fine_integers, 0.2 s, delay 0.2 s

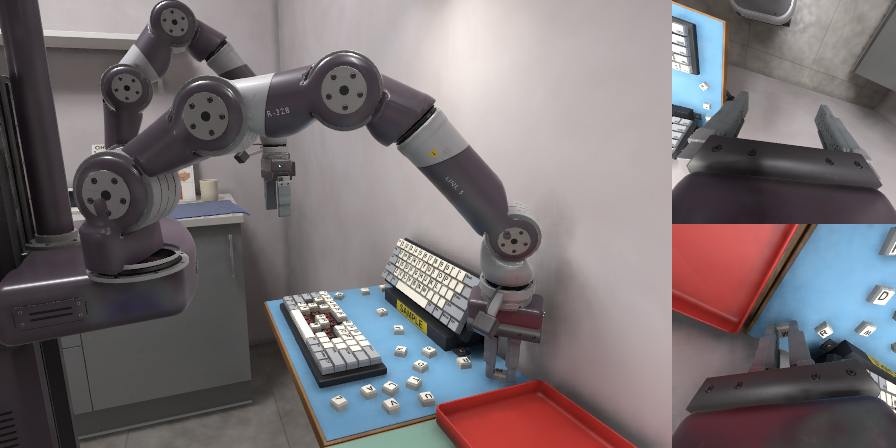R 527 -413 17, 13 11 -99, -62 79 0, 17. L 382 177 177, 0 0 -100, 0 100 0, 94. Base. Camera 67 -816 369, 42 88 -22, 90 -44 -2
52661,-41336,1709,-9750,28146,910,1717,38200,17731,17738,-2,-31396,-22,9400,0,0,0

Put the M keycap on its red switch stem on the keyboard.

52031,-40743,4172,-9376,28269,899,1213,38192,17730,17739,-2,-31398,-20,9400,11,0,1
